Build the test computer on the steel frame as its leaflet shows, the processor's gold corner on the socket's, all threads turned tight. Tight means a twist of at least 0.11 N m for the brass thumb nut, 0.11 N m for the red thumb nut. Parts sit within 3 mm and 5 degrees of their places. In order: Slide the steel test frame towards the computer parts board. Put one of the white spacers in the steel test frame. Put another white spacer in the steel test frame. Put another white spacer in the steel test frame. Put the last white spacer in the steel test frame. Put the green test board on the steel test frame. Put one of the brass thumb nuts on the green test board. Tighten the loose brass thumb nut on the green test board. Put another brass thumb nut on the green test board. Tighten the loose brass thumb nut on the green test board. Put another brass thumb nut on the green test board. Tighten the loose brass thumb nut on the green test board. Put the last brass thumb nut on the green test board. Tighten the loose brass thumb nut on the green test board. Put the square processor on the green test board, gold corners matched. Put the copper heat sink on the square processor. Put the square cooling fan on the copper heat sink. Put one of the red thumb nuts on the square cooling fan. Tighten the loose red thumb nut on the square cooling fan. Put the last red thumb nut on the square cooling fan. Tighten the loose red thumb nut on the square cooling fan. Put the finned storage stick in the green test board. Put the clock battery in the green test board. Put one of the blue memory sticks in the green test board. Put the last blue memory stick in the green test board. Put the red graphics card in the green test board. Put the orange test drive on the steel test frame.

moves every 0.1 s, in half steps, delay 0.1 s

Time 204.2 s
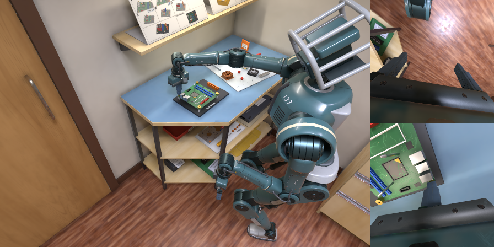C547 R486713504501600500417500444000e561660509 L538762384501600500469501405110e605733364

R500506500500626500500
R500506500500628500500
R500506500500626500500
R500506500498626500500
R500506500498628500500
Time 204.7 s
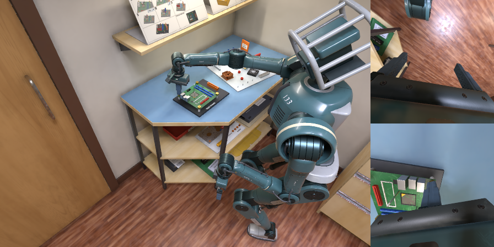C547 R486713504500600500418500557000e561662509 L538762384501600500469501405110e605733364

R500506500500626498500
R500506500500628498500
R500506500500628498500
R500506500500628500500
R500506500500626500500
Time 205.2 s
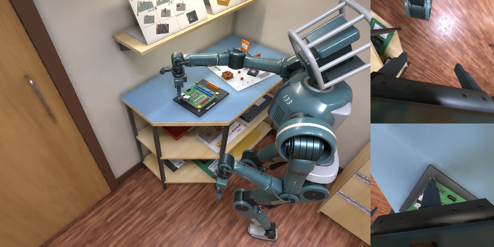C547 R486713504501600499515500599000e561662509 L538762384501600500469501405110e605733364

R500506500500626498500
R500506500500628498500
R500506500500628498500
R502506502500628500500
R502506500500628500500
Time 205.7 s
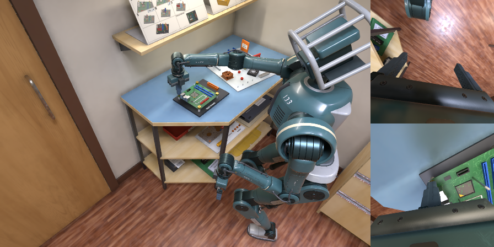C547 R486713504500600500595500531000e561663509 L538762384501600500469501405110e605733364

R502506500500626498500e502516496
R502506500500626498500
R502506500500628498500
R502506500500620498500
R500506500498578498500
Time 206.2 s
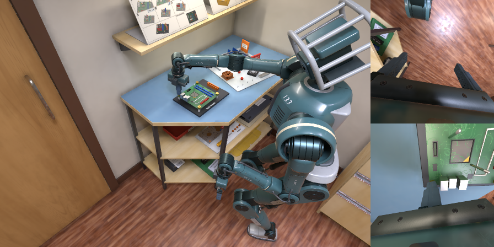C547 R486714504500600500570500429000e561665508 L538762384501600500469501405110e605733364

R500506500498534500500
R500506500500508500500
hold
hold
R500500500
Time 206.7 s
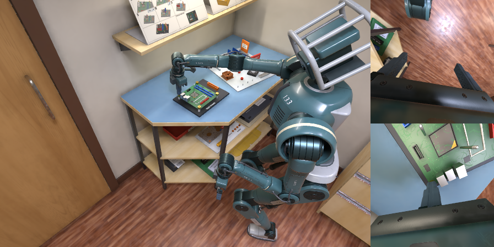C547 R486714504500600500551500414000e561665508 L538762384501600500469501405110e605733364

R500496500500492500500
R500494500500452500500
R502496500500406500500
R500500500500382500500
R500500500500376500500
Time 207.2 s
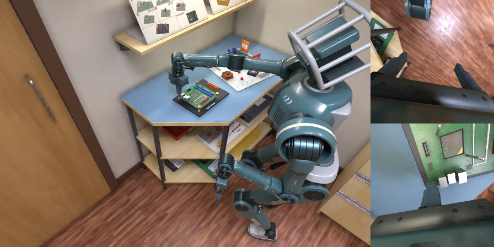C547 R486713504501600500576499435000e561664508 L538762384501600500469501405110e605733364

R500500500498376500500
R500500500498374500500
R500500502500374502500
R500500500500376502500
R500500500500376500500
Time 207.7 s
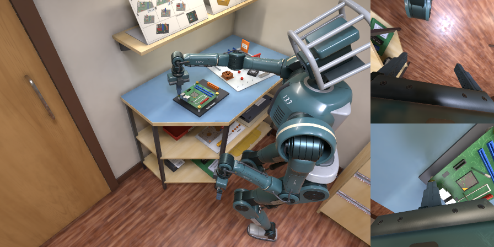C547 R486713504500600500587500550000e561663509 L538762384501600500469501405110e605733364

R500500500500374500500
R500500500500376500500
R500500500500376500500
R498500498500374500500
R500500500498376502500
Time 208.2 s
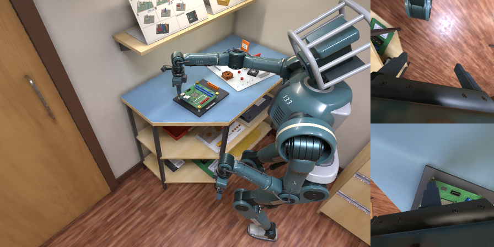C547 R486713504501600500494500600000e561662509 L538762384501600500469501405110e605733364

R500500500498376502500
R500500502500376500500
R500500498500374500500
R500500500500374500500
R500500500500376500500
